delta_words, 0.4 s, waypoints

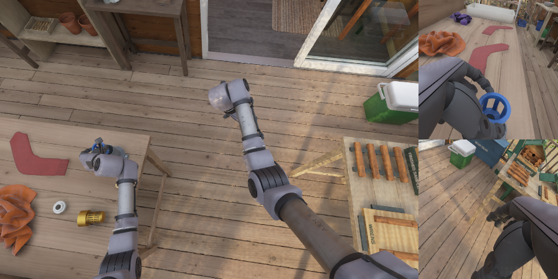R 131 744 391, -7 99 9, 99 8 -9, 96, tips 15 -12 123, 26 105 124, 5 106 125, -16 106 122, -40 102 103. L -474 760 251, -16 74 65, 95 -6 31, 32, tips 14 -13 125, 23 -75 126, 5 -44 63, -12 -42 56, -28 -40 51. Base. Camera 1717, 0 93 36, 100 0 0

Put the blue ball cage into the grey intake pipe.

R right 0 tipaway 0 L right 2 down 15 away 12 tipaway 0 close 15t502491499i499509499m500499500r500499499l500500500 B500500500
